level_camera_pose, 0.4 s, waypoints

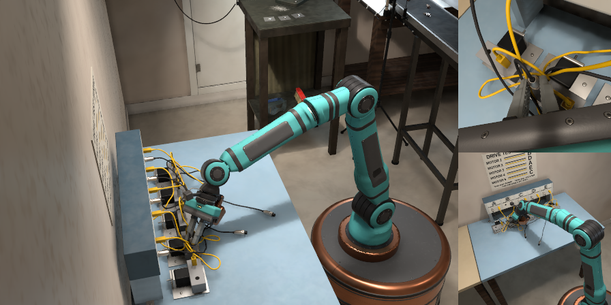R -169 1207 1188, -36 74 -57, -84 1 54, 17. Base. Camera 1283, -2 59 81, 100 4 0
R458802547464574443416501554017 B500500500

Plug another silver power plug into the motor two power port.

R457804547464574443416501554000
